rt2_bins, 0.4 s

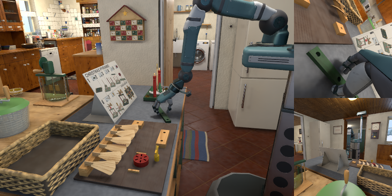R 504 262 26, 17 -16 -97, 67 74 -1, 42, tips 15 18 124, 21 75 125, 4 76 125. Base. Camera -15 1165 479, 54 -77 -34, -83 -56 -3

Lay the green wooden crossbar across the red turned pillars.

0 130 128 120 128 127 128 148 128 129 128 128 125 128 128 126 128 128 128 128
